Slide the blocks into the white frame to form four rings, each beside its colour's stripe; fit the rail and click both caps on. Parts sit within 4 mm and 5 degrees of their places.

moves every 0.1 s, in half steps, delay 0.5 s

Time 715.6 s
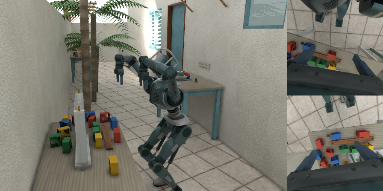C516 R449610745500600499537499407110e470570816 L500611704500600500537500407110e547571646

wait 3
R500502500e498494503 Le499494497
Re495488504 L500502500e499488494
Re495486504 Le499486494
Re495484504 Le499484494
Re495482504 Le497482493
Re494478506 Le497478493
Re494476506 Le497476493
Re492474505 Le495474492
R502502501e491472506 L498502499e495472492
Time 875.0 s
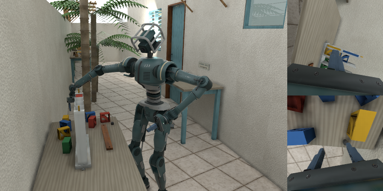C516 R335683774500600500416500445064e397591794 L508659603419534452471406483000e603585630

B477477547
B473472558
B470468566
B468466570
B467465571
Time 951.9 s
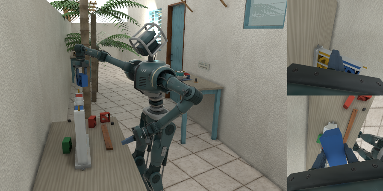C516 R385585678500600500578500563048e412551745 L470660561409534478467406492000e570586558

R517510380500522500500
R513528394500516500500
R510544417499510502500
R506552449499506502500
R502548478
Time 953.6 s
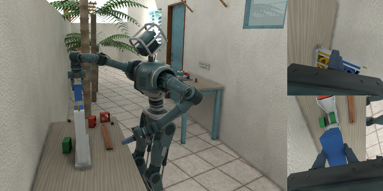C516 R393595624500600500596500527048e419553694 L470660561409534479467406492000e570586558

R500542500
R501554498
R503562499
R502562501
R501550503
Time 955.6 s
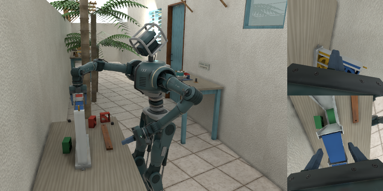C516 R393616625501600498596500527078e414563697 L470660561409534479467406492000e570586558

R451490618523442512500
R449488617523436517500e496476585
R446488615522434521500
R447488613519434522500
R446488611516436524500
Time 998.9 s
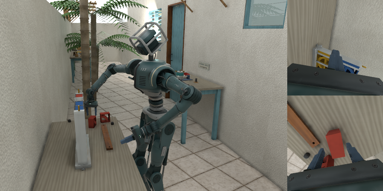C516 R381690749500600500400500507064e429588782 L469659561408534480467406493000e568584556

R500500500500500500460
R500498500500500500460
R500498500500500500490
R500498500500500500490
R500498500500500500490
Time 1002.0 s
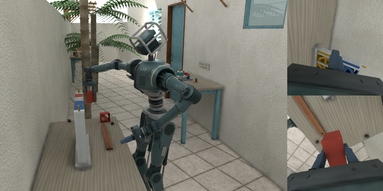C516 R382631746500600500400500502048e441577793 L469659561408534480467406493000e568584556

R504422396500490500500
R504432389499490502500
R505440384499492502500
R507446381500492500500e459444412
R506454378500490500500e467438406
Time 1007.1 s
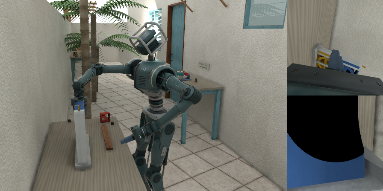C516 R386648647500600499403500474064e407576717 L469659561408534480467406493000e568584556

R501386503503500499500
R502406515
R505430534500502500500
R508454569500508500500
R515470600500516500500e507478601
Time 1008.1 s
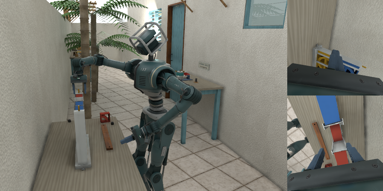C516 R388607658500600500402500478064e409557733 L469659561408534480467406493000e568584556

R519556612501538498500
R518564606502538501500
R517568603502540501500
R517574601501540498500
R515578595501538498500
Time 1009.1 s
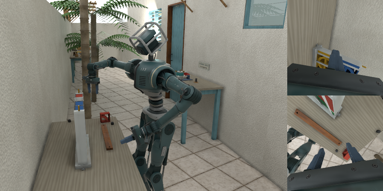C516 R397629720500600500412500547064e434574788 L469659561408534480467406493000e568584556

R513580591500538500500e557520522
R513582591500538500500e546510517
R515582592500534500500
R514580590502528501500
R513576584502520501500e503488502
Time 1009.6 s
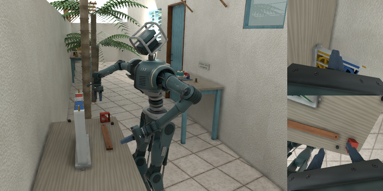C516 R401652746500600500435500576064e454581800 L469659561408534480467406493000e568584556

R511560569500510500500e491482499
R508540548e488488497
R502520523
hold
R500500500
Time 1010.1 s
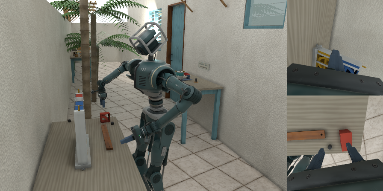C516 R405675771500600500462500593064e461581803 L469659561408534480467406493000e568584556

hold
R500504500500502500500
R500526500
R500548500500502500500e456498487
R502552501e451500483
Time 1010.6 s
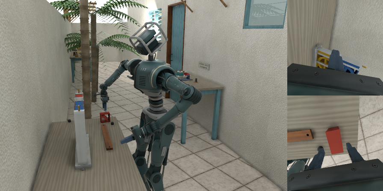C516 R406683780500600500465500594064e459579802 L469659561408534480467406493000e568584556

R502548501
R500542500
R500534500500500500460
R502520501500500500460
R502506501500500500460
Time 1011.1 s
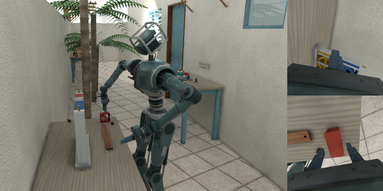C516 R406690780500600500466500594064e455579800 L469659561408534480467406493000e568584556

R500500500500500500460
R500500500500500500460
R500500500500500500490
R500500500500500500490
R500500500500500500490
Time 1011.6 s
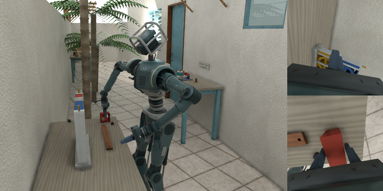C516 R406699780500600500466500594048e446582796 L469659561408534480467406493000e568584556

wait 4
R500476500
R498448499
R497414498
R498388499e572468529 Le501500498
R499382494e570470523
R497386486502502501500e559480516
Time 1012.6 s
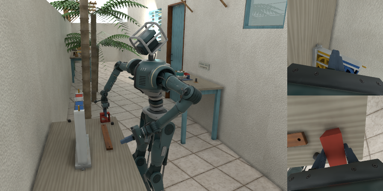C516 R406697780500600500466500594048e447581797 L469659561408534480467406493000e568584556

R490392460502508501500e535490508
R487398435500514500500e512498503
R486406418500524500500e488508497
R485412408499532502500
R483418404499536502500
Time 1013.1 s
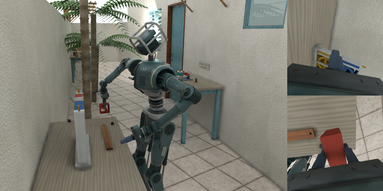C516 R406669779500600500467500594048e465574804 L469659561408534480467406493000e568584556

R484420402500540500500
R483422399500542500500
R483424399499542502500
R483424399499542502500
R483424399500542500500
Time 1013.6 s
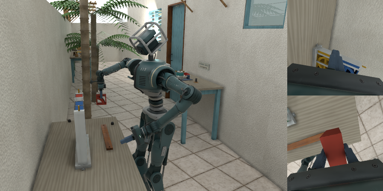C516 R403644757500600501491499600048e461575803 L469659561408534480467406493000e568584556

R482424401500542500500
R482422401499542502500
R483422399499542502500e423480423
R485424400499542502500e430466416
R483426399499542502500e440460412
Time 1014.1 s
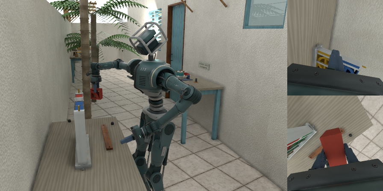C516 R399622729500600501530499595048e438577791 L469659561408534480467406493000e568584556

R483426397500542500500e452440408
R484430395500542500500e467418406
R485432393499542502500e482410406
R483438392499542502500e489422398
R481446388499540502500e497434389
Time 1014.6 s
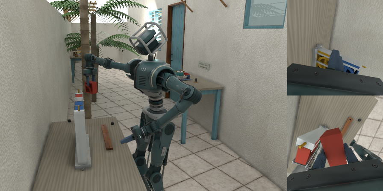C516 R394601701500600500565500576048e418571768 L469659561408534480467406493000e568584556

R480466386499536502500e502450385
R481488388499532502500e505472387
R485520408499522502500
R491546433500512500500
R493556462500506500500
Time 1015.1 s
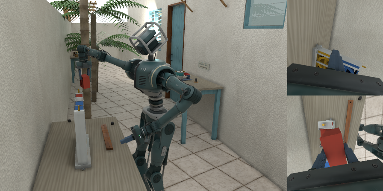C516 R390584671500600500589499545048e412549740 L469659561408534480467406493000e568584556

R496552483
R499530497
R500508500
hold
R502498501
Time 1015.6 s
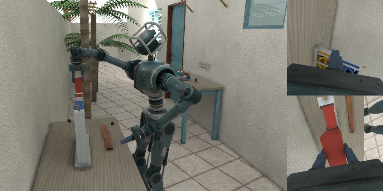C516 R386590649500600501596500527048e413549718 L469659561408534480467406493000e568584556

R502502501
R501516498498502499500
R502532497
R501536498
R500530500499500502500
R503528499
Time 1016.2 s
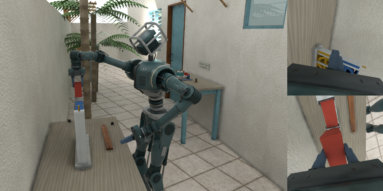C516 R386595648500600500596500527048e412551718 L469659561408534480467406493000e568584556

R502530501
R502540501
R502552501
R502562501
R502564501
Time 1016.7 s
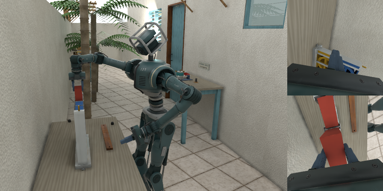C516 R386604647500600499596501527048e410555719 L469659561408534480467406493000e568584556

R502550501
R502534501500500500516
R503516499
R502504501
hold
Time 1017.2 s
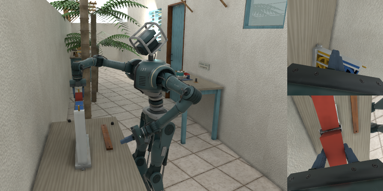C516 R386618648499600499596501526048e408562720 L469659561408534480467406493000e568584556

hold
hold
R500476500
R500454500
R501442506500500500503
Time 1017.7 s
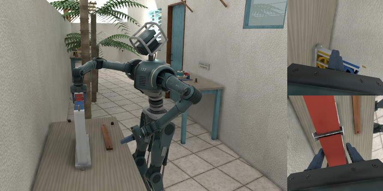C516 R386625648499600499596501526064e408564720 L469659561408534480467406493000e568584556

R505446518
R515460547
R523478579501498498500
R529492604501496498503e509490605
R534500614500494500503
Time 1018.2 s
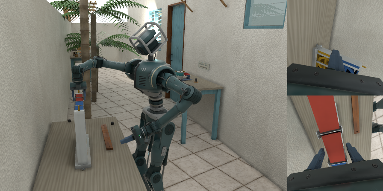C516 R386618648499600499596501526064e408562720 L469659561408534480467406493000e568584556

R536516615500494500500
R534536611501494498500
R531558600501492498500
R528578591501492498500
R525592580501494498500
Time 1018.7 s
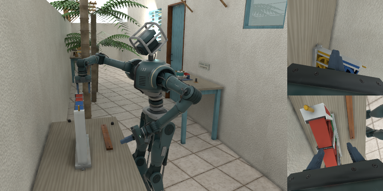C516 R393611670499600499596501529067e411557744 L469659561408534480467406493000e568584556

R523598569501494498500
R519604559503492499500e528534546
R517608551502492501500e522530533
R515610547500494500500
R516612546500494500500
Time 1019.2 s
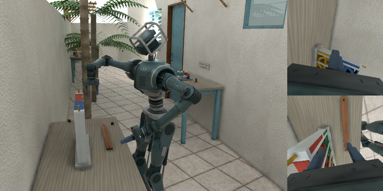C516 R401628697500600499594501535067e419568770 L469659561408534480467406493000e568584556

R514612545500492500500
R513612544500492500500
R513610544
R513604539500496500500
R510582533
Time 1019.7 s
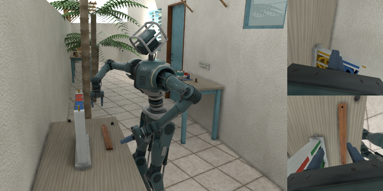C516 R405656711500600500591500540067e425576778 L469659561408534480467406493000e568584556

R507556523
R502526511
R501506503
hold
hold
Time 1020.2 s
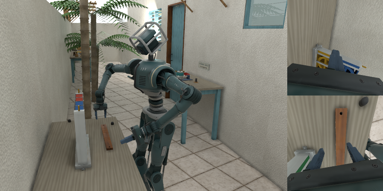C516 R408686722500600500589500546067e426585780 L469659561408534480467406493000e568584556

B500501499
B501505497
B503511494
B505516491
B507521487
B508526484
B509529483
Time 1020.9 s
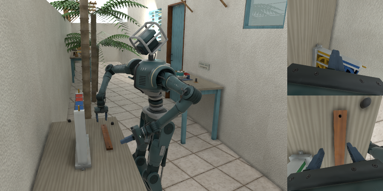C516 R409691725500600500589500546067e426587779 L469659561408534480467406493000e567584556

R501500498 B510532481
B511534480
B511535479
B511535479
B511534479
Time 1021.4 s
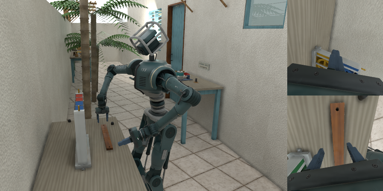C516 R413691718500600500591500541067e433587771 L465659552407534485467406494000e563584540

B510532480
B509529482
B508526485
B507523487
B505518489
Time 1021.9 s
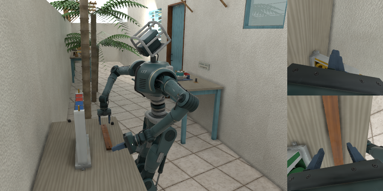C516 R419691707500600500594500534067e444587757 L458659537406534492466406497000e554584517

B504512492
B502507496
hold
hold
hold
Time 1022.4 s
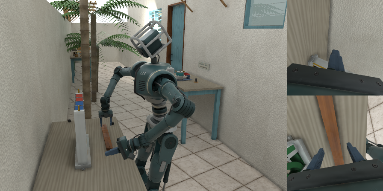C516 R423691697500600500596500528067e450587747 L451659526406534498466406499000e547584501

hold
hold
R495524497
R490550496
R492566497500502500500
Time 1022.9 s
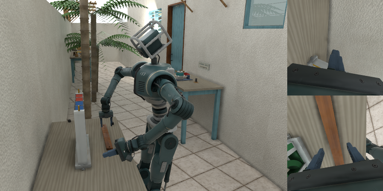C516 R424691696500600500596500527067e451587746 L450659524406534499466406499000e546584499

R497568498
R500558500
R500544500
R500536500
R500530500500500500460
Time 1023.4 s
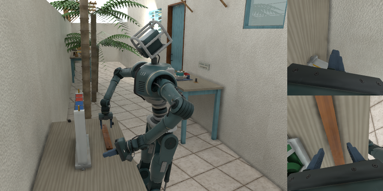C516 R423697696500600500596500527067e449590743 L450659524406534499466406499000e546584499

R500518500500500500460
R500506500500500500460
R502500501500500500460
R502500501500500500490
R500500500500500500490
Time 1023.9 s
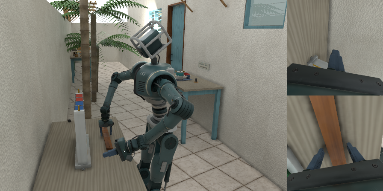C516 R422712695500600500597500526066e444599736 L450659524406534499466406499000e546584499

R500500500500500500490
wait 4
R500478500
R500450500
R495420497
R494396491
R491384487e527446536
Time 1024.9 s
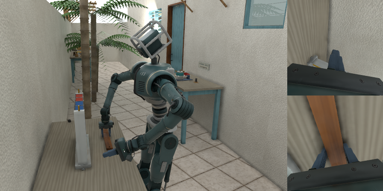C516 R422714695500600500597500526048e444600736 L450659524406534499466406499000e546584499

R491380485e526448530
R488380481
R486380477
R486380477
R486380477
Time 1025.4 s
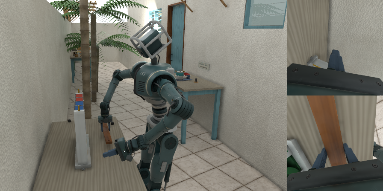C516 R421694694500600500597500526048e450589745 L450659524406534499466406499000e546584499

R486382477
R483382475
R480384468e481468485
R477388462e468462475
R472394451502498501500e455462462
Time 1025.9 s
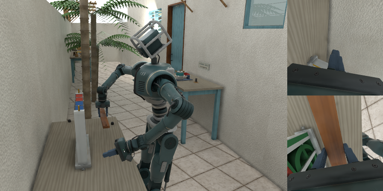C516 R418661689500600500597500526048e455579750 L450659524406534499466406499000e546584499

R465402440e445462449
R456414427e439460435
R451426417e438458423
R447442407e440460412
R444456401
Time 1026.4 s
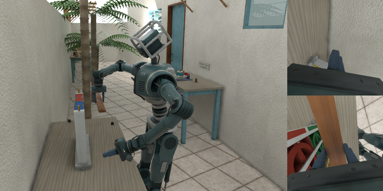C516 R413628680500600500596500526048e448571744 L450659524406534499466406499000e546584499

R444472398
R445486404
R455496422
R468500446
R483500475
